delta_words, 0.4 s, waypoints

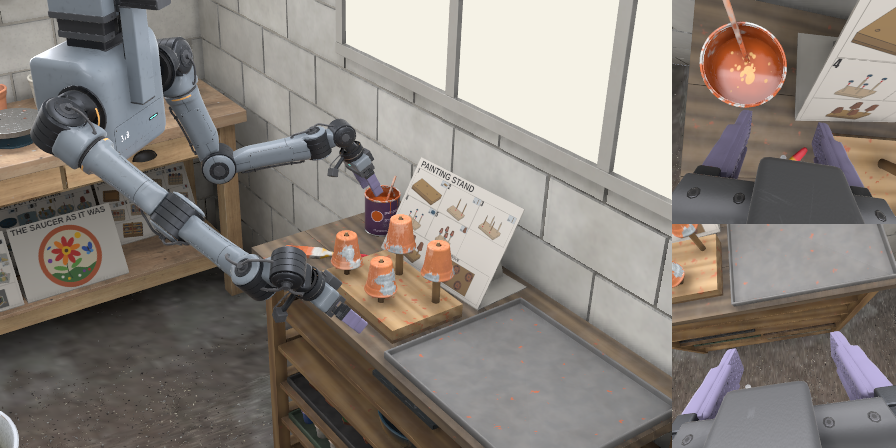R 9 1123 1651, 54 76 35, 55 0 -84, 94. L 92 1262 2525, 42 90 13, 47 -9 -88, 66. Base. Camera 2300, 0 48 88, 100 1 0

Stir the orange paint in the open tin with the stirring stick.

R right 0 L right 41 up 4 away 75 ccw 16 tipleft 5 close 34 B500500500
